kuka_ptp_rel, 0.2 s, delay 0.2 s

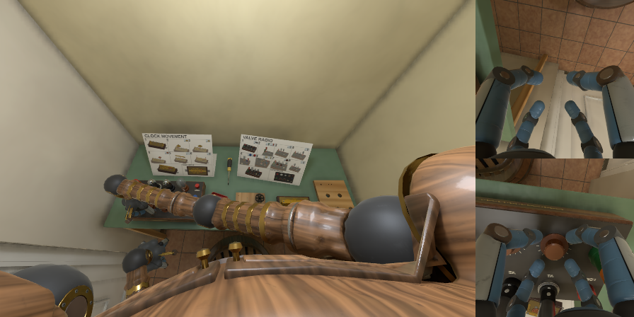R joints -58 45 -7 44 6 -88 23, 445 421 109, -1 0 -100, 77 64 -1, 60, tips 0 -41 178, 39 0 179, 0 39 179, -39 0 178. L joints 4 -47 14 129 4 -72 28, 214 392 34, 15 16 -98, -72 -66 -22, 59, tips 0 40 179, 39 0 179, 0 -39 179, -39 0 179. Torso joints 560. Base. Camera 101 -8 991, 53 -10 -84, -19 -98 0

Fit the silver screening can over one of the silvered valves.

R: PTP_REL {A1 0.02, A2 -0.07, A3 -0.01, A4 0.84, A5 0.00, A6 -0.76, A7 0.07}
R: GRIP(67.4)
L: GRIP(59.9)
